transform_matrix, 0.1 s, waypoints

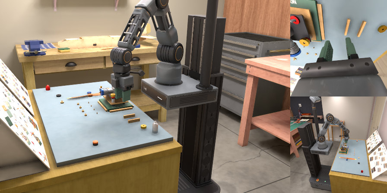R 408 182 112, -5 -2 -100, -29 96 0, 39. Base. Camera 852 1285 550, -42 -84 -34, -90 44 2
matrix: -0.956 -0.291 -0.045 0.408 -0.290 0.957 -0.019 0.182 0.049 -0.005 -0.999 0.112; gripper: 0.039
base: 0.000 0.000 0.000

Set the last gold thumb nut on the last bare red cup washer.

matrix: -0.674 -0.730 -0.113 0.383 -0.719 0.684 -0.123 0.318 0.167 -0.002 -0.986 0.088
